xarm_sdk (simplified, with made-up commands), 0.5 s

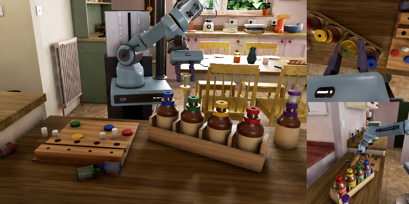R 673 131 252, 56 -1 -83, 1 -100 1, 32. Base. Camera 1453 -63 464, -93 13 -35, 13 99 1
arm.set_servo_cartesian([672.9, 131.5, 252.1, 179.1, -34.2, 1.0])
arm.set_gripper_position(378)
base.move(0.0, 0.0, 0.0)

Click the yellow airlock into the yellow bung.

arm.set_servo_cartesian([682.8, 235.8, 246.3, 179.3, -34.2, 12.0])
arm.set_gripper_position(266)
base.move(-0.1, 0.0, 0.0)
